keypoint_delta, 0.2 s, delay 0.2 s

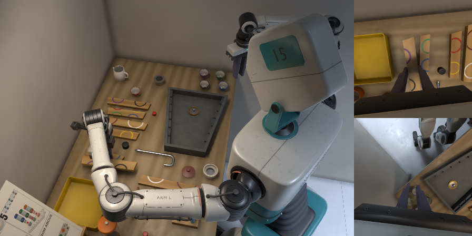R 257 1021 1066, 0 100 1, -88 0 -48, 21. L -268 1106 681, 0 100 0, 15 0 99, 35. Base. Camera 1159, 0 78 63, 100 1 0

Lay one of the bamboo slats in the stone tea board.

R500500500 L571476558500500491502500510 B500500500
